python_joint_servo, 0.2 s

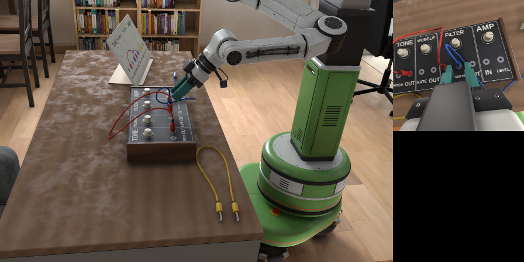R joints -139 76 109 130 -72 -44 7, 559 262 106, 66 0 -75, 0 -100 0, 30. Torso joints 409. Base. Camera 667 1435 655, -13 -85 -50, -99 12 6
arm.servo_j([-2.424, 1.331, 1.896, 2.277, -1.263, -0.774, 0.125])
arm.gripper.move(0.030)
torso.move(0.409)
base.move(0.000, 0.000, 0.000)

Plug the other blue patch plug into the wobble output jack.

arm.servo_j([-2.364, 1.455, 1.740, 2.393, -1.299, -0.984, -0.140])
